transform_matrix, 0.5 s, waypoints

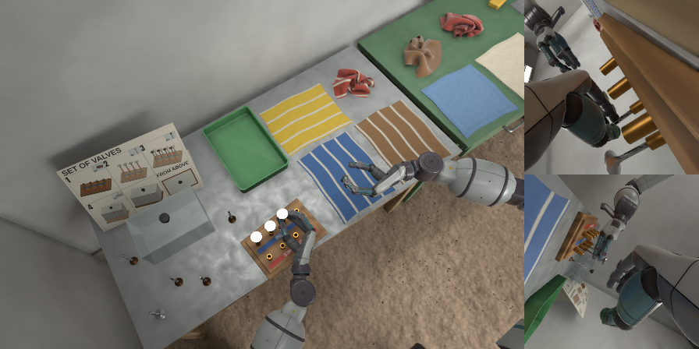R 798 -222 174, 88 47 -1, -47 88 0, 41, tips 21 27 153, 30 88 155, 6 89 154. L 818 44 114, 99 6 12, -6 100 0, 5, tips 22 -43 153, 30 -68 155, 5 -68 155. Base. Camera 526 261 1268, 37 -20 -91, -58 -81 -6
right matrix: -0.007 -0.469 0.883 0.798 0.001 0.883 0.469 -0.222 -1.000 0.004 -0.006 0.174; gripper: 0.041; thumb: 0.021 0.027 0.153; index: 0.030 0.088 0.155; middle: 0.006 0.089 0.154
left matrix: 0.115 -0.058 0.992 0.818 0.004 0.998 0.058 0.044 -0.993 -0.002 0.115 0.114; gripper: 0.005; thumb: 0.022 -0.043 0.153; index: 0.030 -0.068 0.155; middle: 0.005 -0.068 0.155
base: 0.000 0.000 0.000

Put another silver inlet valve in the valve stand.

right matrix: -0.007 -0.461 0.887 0.798 0.002 0.887 0.461 -0.222 -1.000 0.005 -0.005 0.174; index: 0.030 0.089 0.154
left matrix: 0.116 -0.058 0.992 0.818 0.004 0.998 0.058 0.044 -0.993 -0.002 0.116 0.114; gripper: 0.018; thumb: 0.022 -0.034 0.153; index: 0.029 -0.077 0.154; middle: 0.005 -0.078 0.154
base: 0.001 0.000 0.000
